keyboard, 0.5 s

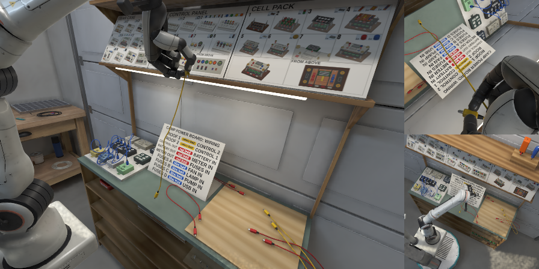R -37 54 594, 79 58 21, -57 56 60, 0, tips 25 51 154, 26 79 156, 10 64 89, -14 61 79, -31 60 72. Base. Camera 662, 3 40 91, 100 -6 0

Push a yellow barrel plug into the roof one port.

> d1 s1 B -4 27 0.0
